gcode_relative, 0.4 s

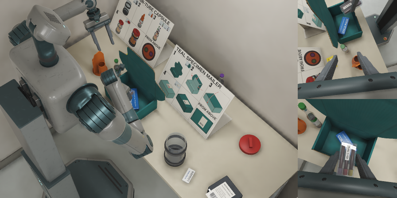R 397 60 923, 33 7 -94, 23 -97 0, 57. L 488 331 1005, -2 -41 -91, -98 18 -6, 68. Base. Camera -275 -950 2697, 35 43 -83, 76 -65 -1

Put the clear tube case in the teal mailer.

T1 G91 G1 X43.3 Y16.8 Z-11.8 A-0.2 B0.2 C-9.6 S47.3
T2 G91 G1 X77.8 Y1.6 Z-49.8 A-9.2 B8.0 C13.3 S68.2
